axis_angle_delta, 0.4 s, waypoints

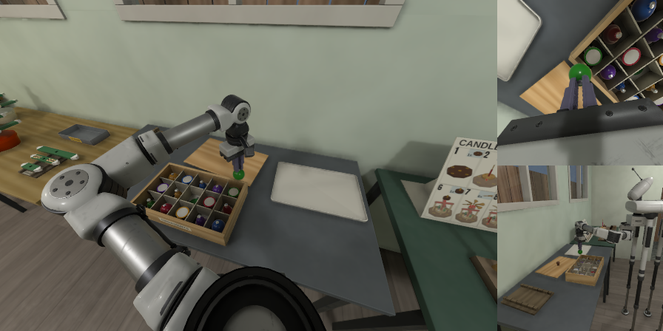R 681 77 151, 0 1 -100, -71 71 1, 9. Base. Camera 252 6 582, 71 5 -70, 8 -100 0

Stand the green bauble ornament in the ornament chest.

position: -6.3 15.2 -0.4; rotation: -0.04 0.05 -1.00 13.5; gripper: 0.8
base: 0.0 0.0 0.0
